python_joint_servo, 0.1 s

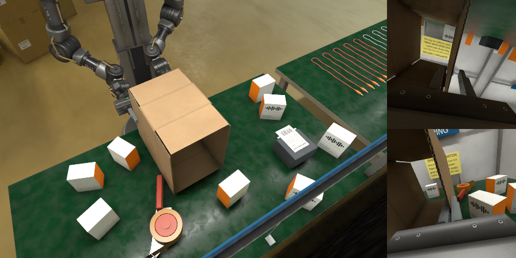R joints -7 13 -49 84 46 13 15, 460 -143 140, 100 9 1, 9 -100 3, 3. L joints -15 -5 -46 79 53 23 6, 403 68 144, 100 10 0, -10 99 -2, 34. Torso joints 935. Base. Camera 1120 -187 875, -56 24 -79, 42 91 -2
right.servo_j([-0.128, 0.219, -0.857, 1.458, 0.809, 0.231, 0.258])
right.gripper.move(0.003)
left.servo_j([-0.268, -0.093, -0.795, 1.376, 0.925, 0.396, 0.112])
left.gripper.move(0.034)
torso.move(0.935)
base.move(0.000, 0.000, 0.000)

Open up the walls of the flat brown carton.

right.servo_j([-0.128, 0.218, -0.855, 1.458, 0.808, 0.227, 0.260])
right.gripper.move(0.000)
left.servo_j([-0.217, -0.095, -0.779, 1.363, 0.907, 0.354, 0.111])
left.gripper.move(0.032)
